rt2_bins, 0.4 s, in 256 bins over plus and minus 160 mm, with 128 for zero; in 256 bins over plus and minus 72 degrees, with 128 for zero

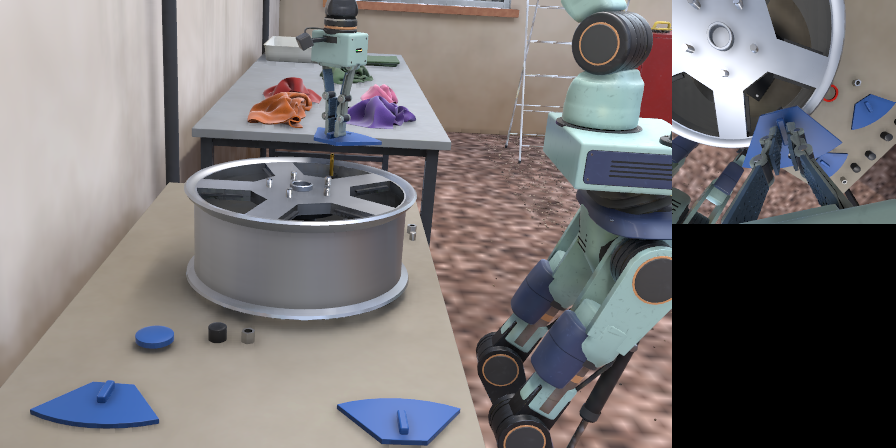R 512 -94 263, 0 -1 -100, 81 -59 0, 11. Base. Camera 432 1375 567, 4 -94 -33, -100 -6 5

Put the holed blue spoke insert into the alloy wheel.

0 139 168 122 128 128 159 255 128 128 128
